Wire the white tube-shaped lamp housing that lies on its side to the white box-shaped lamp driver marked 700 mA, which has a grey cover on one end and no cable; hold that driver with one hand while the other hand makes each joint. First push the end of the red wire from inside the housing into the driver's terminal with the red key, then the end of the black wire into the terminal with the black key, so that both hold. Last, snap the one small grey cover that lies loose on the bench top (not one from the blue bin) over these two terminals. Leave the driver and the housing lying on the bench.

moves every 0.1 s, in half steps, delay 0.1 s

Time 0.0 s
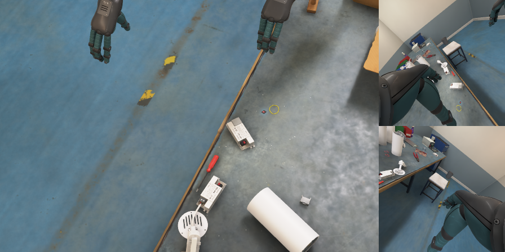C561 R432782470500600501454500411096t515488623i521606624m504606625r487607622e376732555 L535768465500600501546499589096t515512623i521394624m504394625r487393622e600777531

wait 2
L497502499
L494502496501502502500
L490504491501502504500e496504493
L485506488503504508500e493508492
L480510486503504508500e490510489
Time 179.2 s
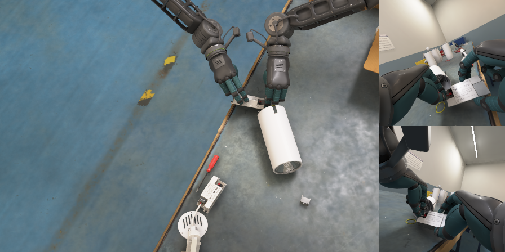C561 R518831456545568442498436424034t515522624i524571625m506571625r490543556e435774555 L536832450483590459492540591000t513459624i518448625m506457572r490460563e622757501

R500502500 L503496501504500499500t501507500
R500502500 L502496499512500498500
R500502500 L503494495516502497500t501501500
L504496494520504497500
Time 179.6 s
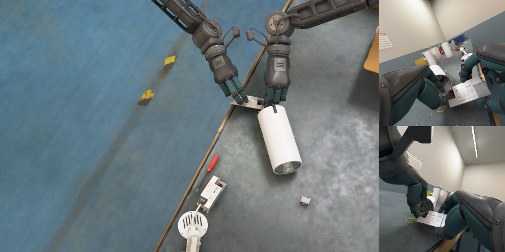C561 R518832456545568442498436424034t515522624i524571625m506571625r490543556e436774555 L536832451484592463493536593003t514466624i516440625m506457574r490460566e623756501

R500500500 L503496497516502497500t501500500
Lt500499500i499500500
L500500500502500499500
hold
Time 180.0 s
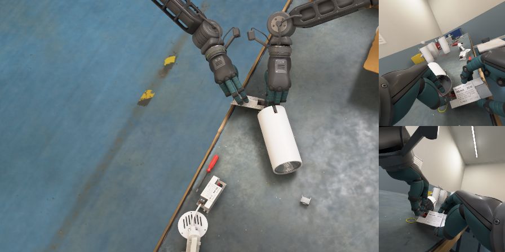C561 R518832456545568442498436424034t515522624i524571625m506571625r490543556e436775555 L537831451485595471494528596003t515466624i516440625m506457574r490460566e624753500

L502500499
hold
R500500500
L501502502
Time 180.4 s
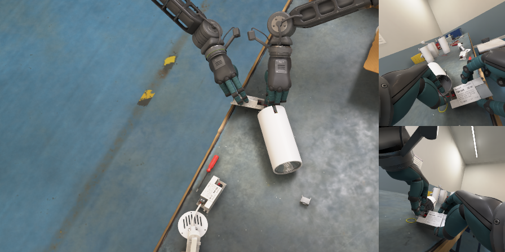C561 R518832456545568442498436424034t515522624i524571625m506571625r490543556e436775555 L537831450485595471494528596002t515466624i516440625m506457574r490460566e624753500

R500502500 L501506504
L501510504
R500502500 L501512502
R500502500 L500510500
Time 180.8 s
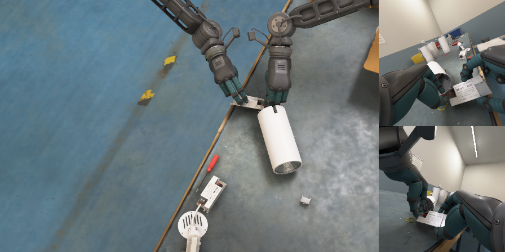C561 R517832456545568442498436424034t515522624i524571625m506571625r490543556e436775555 L537833451485595471494528596002t515466624i516440625m506457574r490460566e624754500

L499508498
R501502502 Li500501500
hold
hold
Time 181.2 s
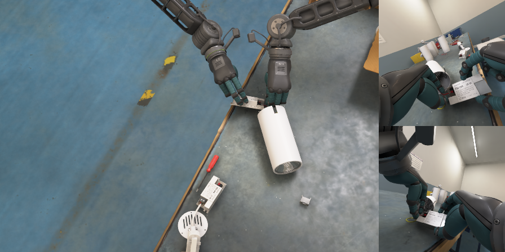C561 R517832456545568442498435424034t515522624i524571625m506571625r490543556e436775555 L537834451485595471494528596002t515466624i516440625m506457574r490460566e623754500

hold
L498502501
hold
L498504501
L497504499
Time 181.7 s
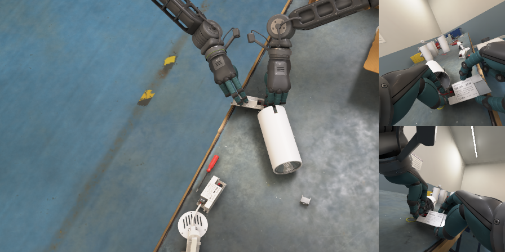C561 R517832456545568442498435424034t515522624i524571625m506571625r490543556e436775555 L537834451485595471494528596002t515466624i516441625m506457574r490460566e623754500

hold
hold
hold
R502500499 Lt500496500i500505500
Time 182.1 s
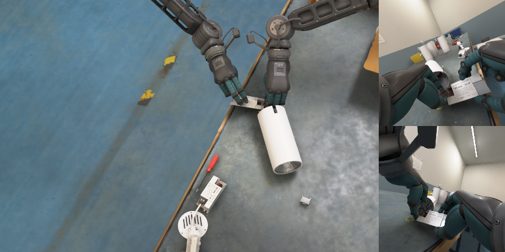C561 R517832456545568442498436424034t515522624i524571625m506571625r490543556e436775555 L536835451485595471494528596002t515466624i516441625m506457574r490460566e623755500

hold
L501498502i501505500
Lt501497500i501506499
Lt500497501
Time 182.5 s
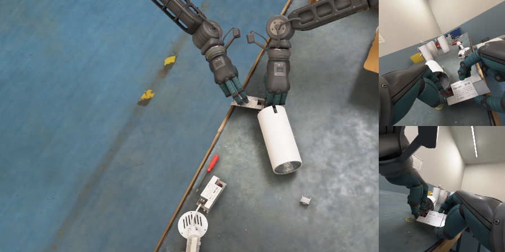C561 R518832456545568442498436424034t515522624i524571625m506571625r490543556e436775555 L536834451485595471495528596000t515462624i516446626m506457574r490460566e623755500

Lt500497500i500505499
Lt500496500i500499500
Lt500496499i500502500
Lt501492498i501507498m500500498r500500498
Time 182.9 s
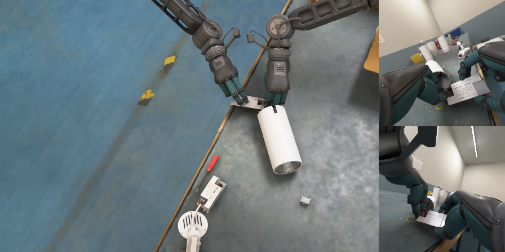C561 R518832456545568442498436424034t515522624i524571625m506571625r490543556e436775555 L536834451485595471494528596000t515460625i516447626m506457574r490460566e623755500

Lt501494498i501507498m500500497r500500497
Lm500500497
Lm500500497r500500497
L500500500t500491498i501506498m500500497
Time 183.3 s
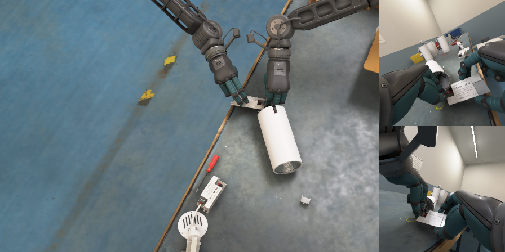C561 R518832456545568442498436424034t515522624i524571625m506571625r490543556e436775555 L536834451485595471494528596000t515461625i517449625m506456571r490460563e623755500

Lm500500497r500499498
L498500501
L494502502
L493502504
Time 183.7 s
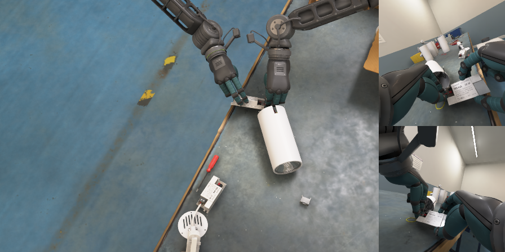C561 R518832456545568442498436424034t515522624i524571625m506571625r490543556e436775555 L536834451485595471494528596000t514460625i517449625m506456568r490459561e623755500

L493500504
L493500504t501490497i501507497m500500499r500500499
L492500503t501489497i501508497
L491500503t502488497i502510497m500499498r500499498
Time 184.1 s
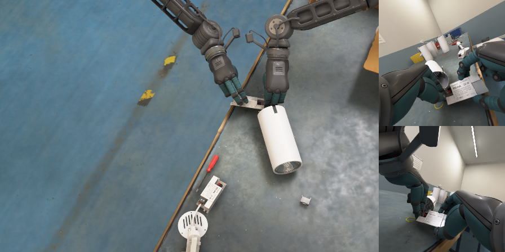C561 R517832456545568442498436424034t515522624i524571625m506571625r490543556e436775555 L536835451485595471494528596000t514460625i517449625m506456568r490459561e622755500

L489498504t502486496i502511496m500500497r500499498
L489498504t502485496i502512496r500499497
Li502513495m500500497
Lt502487496m500499498
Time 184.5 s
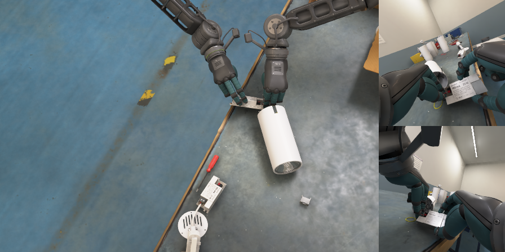C561 R517832456545568442498436424034t514522624i523571625m506571625r490543556e436775555 L535835451486595471494528596000t513458625i516448626m506456565r490458557e622756500

Lr499499499
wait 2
L491498503
L488498502
hold
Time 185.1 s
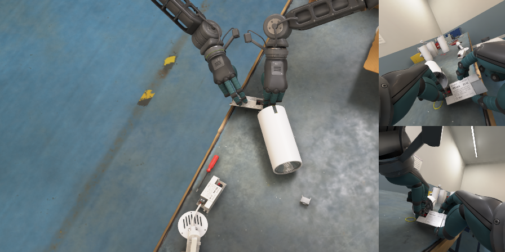C561 R517832456545568441498436424034t514522624i523571625m506571625r490543556e436775555 L535834451486595471494528596000t513458626i517448626m506455563r489457556e621756500

L489498504
hold
hold
Rt505530491i498484496
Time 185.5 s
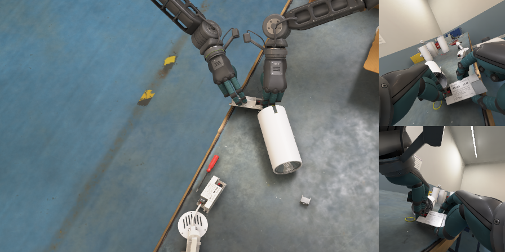C561 R517832456544568441498436424034t514522624i523571625m506571625r490543556e436775555 L534834451486595471494528596000t513458626i517448626m506455563r489457556e621756500

L489498504
hold
L487498504
L487498504
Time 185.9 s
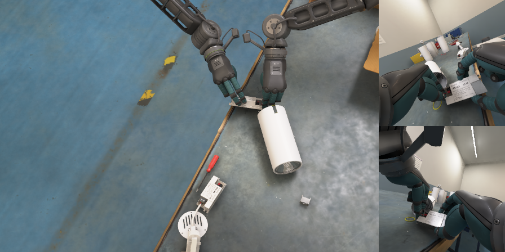C561 R516832456544568441498436424034t514522624i522571625m506571625r490543556e436775555 L534834451486595471494528596000t513458625i517448626m506455563r489457556e621757500

L487498504
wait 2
L492498503
L496500501
L499500503
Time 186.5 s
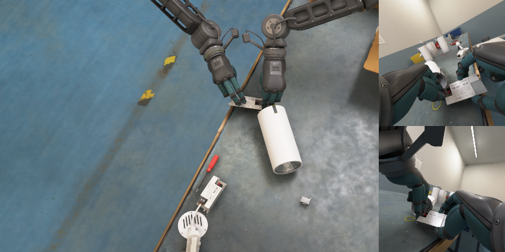C561 R516832456544568441498436424034t514522624i522571625m506571625r490543556e436775555 L534834451486595471494528596000t513458625i517448626m506455563r489457556e621757500

L501500502e503492495
L503500501
L504500501
L503500501
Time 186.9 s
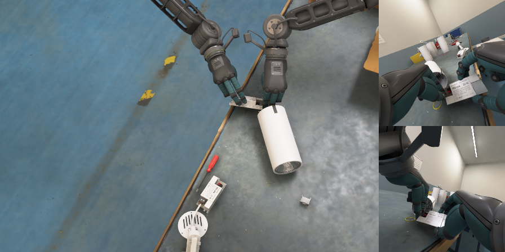C561 R517832456545568442498436424034t515522624i522571625m506571625r490543556e436775555 L535835451485595471494528596000t513458626i517449626m506455563r489457556e621755499

L501500502
hold
L501500502
hold
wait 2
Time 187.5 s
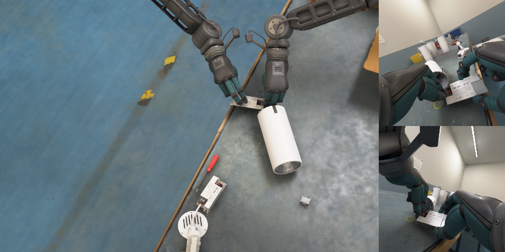C561 R517832456545568442498436424034t515522624i523571625m506571625r490543556e436775555 L535835451485595471494528596000t513458626i517449625m506455563r489457556e622755500

Lt502488496i502512496
Lt502495497i501504498m500501504r501502504
Lt502503499i500496500m500500506r501501505
Lt501505499i499493500m500502508r501503508
Rt503530490 Lt502505499i499491500m500501508r500502507
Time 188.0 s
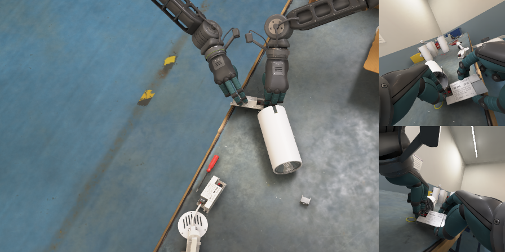C561 R517832456545568442498436424034t515522624i523571625m506571625r490543556e436775555 L535835451485595471494528596000t514460625i517449626m506456568r490458560e622755500

Lt502505500i499492499m500500505r500501505
Lt502505500i499495499m500500502
Lt502505501i500499500m500499501
Lt502499500i501503500
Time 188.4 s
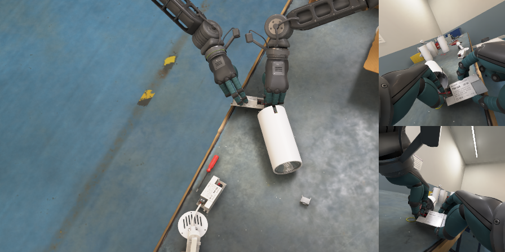C561 R518832456545568442498436424034t514522624i523571625m506571625r490543556e436775555 L535834451485595471495528596000t514463623i516440625m506457574r490459566e622755500

L503500501t502494499i501507499m500500498r500500498
L504498501t502491498i501510497m500500497r500500497
L506498500
L506498498t501497499i501503499m500500497r500500497
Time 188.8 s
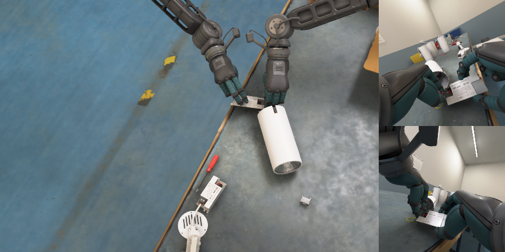C561 R518832456545568442498436424034t514522624i523571625m506571625r490543556e436775555 L536834451485595471495528596000t515458622i517447624m506456572r490459564e622755500

Lt500502501i499497501m500500497r500500497
Lm500500497
Li500498501m500500497r500499498
Lt500506501i500496501m500500505r500500505
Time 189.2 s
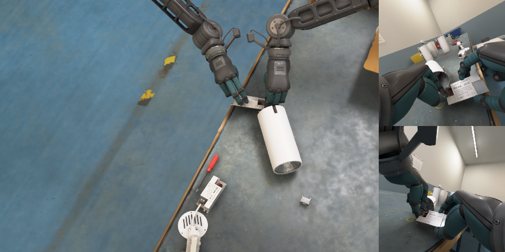C561 R518832456545568442498436424034t515522624i523571625m506571625r490543556e436775555 L537834451485595471495528596000t515459623i516446624m506456569r490459561e623754500

Lt500505501
Li499497501r500501505
Lt500503501i499497501
hold
Lt500502500
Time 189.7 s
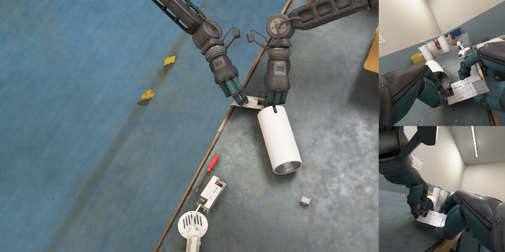C561 R518832456545568442498436424034t515522624i523571625m506571625r490543556e436775555 L537834451485595471494528596002t515465625i516440626m506456574r490460566e623754500

hold
hold
L503500501
L504498501
L504498501
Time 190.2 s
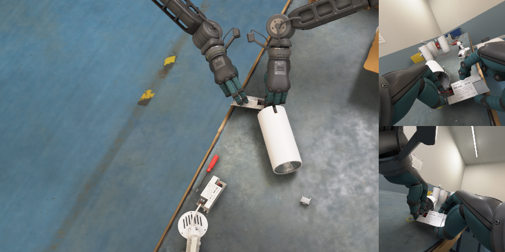C561 R518832456545568442498436424034t515522624i523572625m506571625r490543556e436775555 L537834451485595471494528596002t515466624i516440626m506456574r490460566e623754500

L504498499
hold
hold
Li500500499
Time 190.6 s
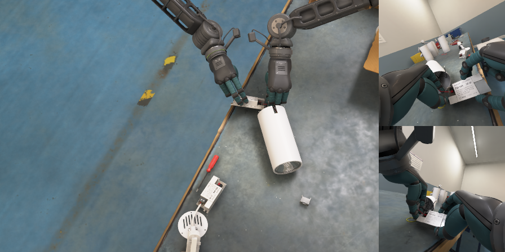C561 R518832456545568442498436424034t515522624i523572625m506571625r490543556e436775555 L537834451485595471495528596002t515466624i516440626m506456574r490460566e624754500

hold
hold
hold
hold
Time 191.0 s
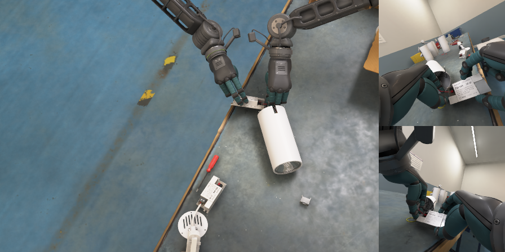C561 R518832456545568442498436424034t515522624i523572625m506571625r490543556e436775555 L537834451485595471495528596002t515466624i516441625m506456574r490460566e624754500

R499500498 L500500500496500501500i499499501
R501500496 L500500500492500501500
R501500496 L499500498490500501500
R501500496 L497498497488498502500
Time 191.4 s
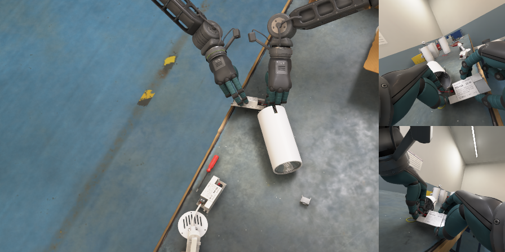C561 R518832455545568442498436424034t515522624i523572625m506571625r490543556e437775555 L537834451484593467494532595002t515466624i516440626m506456574r490460566e623754500

R501500496 L497498497491498503500
L497500499492500503500
hold
L502502499497500499500
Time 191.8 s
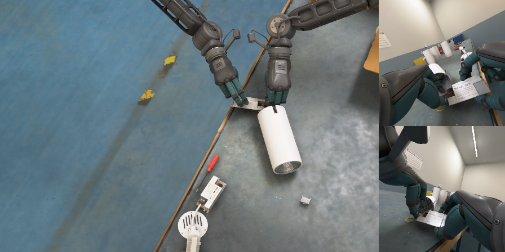C561 R518832455545568442498436424034t515522624i523571625m506571625r490543556e437774554 L537834450483591462493537593002t515466624i515440626m506456574r490460566e623756501

L500500500
hold
hold
L502496499
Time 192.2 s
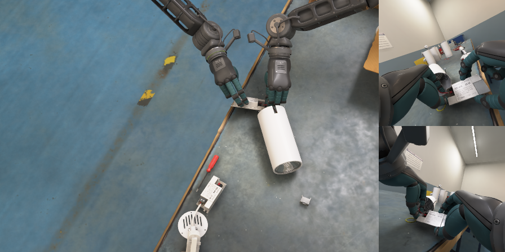C561 R518832455545568442498436424034t515522624i523572625m506571625r490543556e437774554 L537834450484591462494538592002t515466624i515440626m506456574r490460566e623756501

L502492499
hold
hold
hold
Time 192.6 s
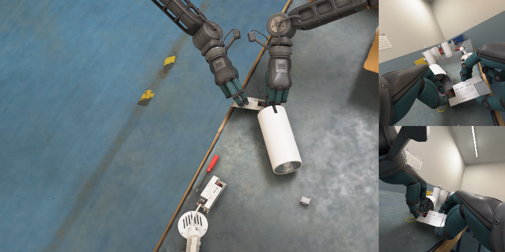C561 R518832455545568442498436424034t515522624i523572625m506571625r490543556e437774554 L537833450484591462494538592002t515466624i515440626m506456574r490460566e623755501

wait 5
L500498500i500501500
Rt502529491m500487496 Lt500495500i501506500
L500498500
L500498500i501507500
Lt500496500i501507499
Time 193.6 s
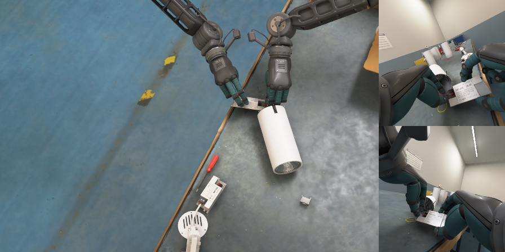C561 R518832455545568442498436424034t515522624i523571625m506571625r490543556e437774554 L537832450484591462494538592000t515462624i516445626m506456574r490460566e623755501

Lt500496500i501506499
Lt500495500i501506498
Lt501495498i501506498
Lt501495498i501507498m500500497r500500497
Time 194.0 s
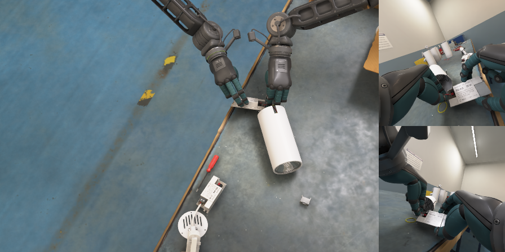C561 R518832454545568442498436424034t514522624i523571625m506571625r490543556e437774554 L537832450484591462494538592000t515461625i517449626m506456574r490460566e623755501

hold
Lm500500497r500500497
Lm500500497r500499498
Lr500499498
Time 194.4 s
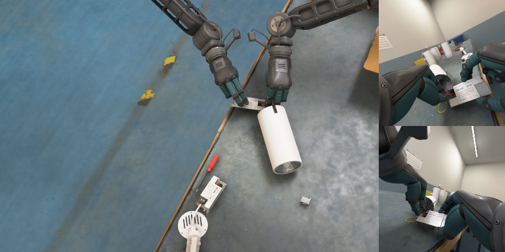C561 R518832455545568442498436424034t514522624i523571625m506571625r490543556e437774554 L537832450484591462494538592000t515461625i517450625m506456570r490460563e623755501

hold
hold
hold
L500502500506494498500
L500504500509486497500
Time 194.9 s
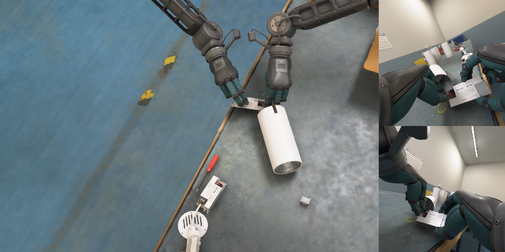C561 R518832455545568442498436424034t514522624i523571625m506571625r490543556e437774554 L537832450485592463493537593000t515461624i517450625m506456569r490459561e623755501

L497504499513482494500
L498506501515480493500
L498506501515482493500m500500499r500500499
L497506499513482494500t501494498i501506498
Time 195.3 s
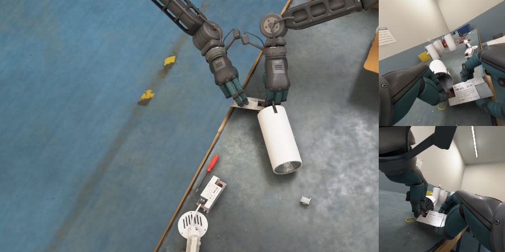C561 R518832454545568442498436424034t514522624i523571625m506571625r490543556e437774554 L538833450492595469483530594000t515460624i517450625m506456569r490459561e620758500

L497504499511484494500t501493498i501507498m500500498r500500498
L497504499509488495500m500500498r500499498
L497502499505494496500t501492498i501508497m500500497
Lt501492497i501509496r500499498
